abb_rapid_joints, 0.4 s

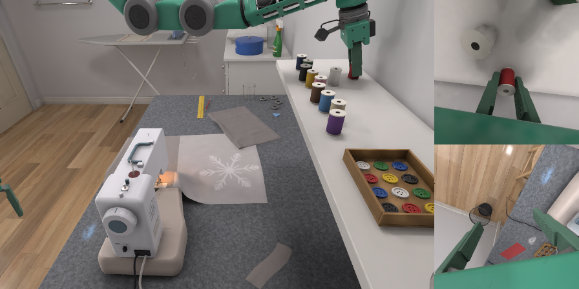R joints 1 -47 22 121 139 120 139, 228 -238 223, 0 0 -100, 0 100 0, 104. L joints 37 46 31 33 38 -116 44, 562 673 477, 19 18 -97, -67 74 0, 28. Torso joints 578. Base. Camera 936 -46 738, -69 47 -55, 58 81 -3
T_ROB_R: MoveAbsJ [0.5,-46.6,22.2,121.4,139.3,119.7,138.8], vmax, fine, tool0;
T_ROB_R: g_MoveTo 104.0;
T_ROB_L: MoveAbsJ [37.5,46.1,30.9,32.8,37.6,-116.4,43.5], vmax, fine, tool0;
T_ROB_L: g_MoveTo 27.6;
Set_torso [578.0];
Set_base [0.0,0.0,0.0];

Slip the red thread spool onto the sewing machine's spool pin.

T_ROB_R: MoveAbsJ [0.8,-46.8,22.2,121.6,139.2,119.9,138.4], vmax, fine, tool0;
T_ROB_L: MoveAbsJ [36.1,42.1,41.9,33.8,45.4,-129.1,50.0], vmax, fine, tool0;
T_ROB_L: g_MoveTo 0.0;
Set_torso [577.1];
Set_base [-0.2,0.0,0.0];
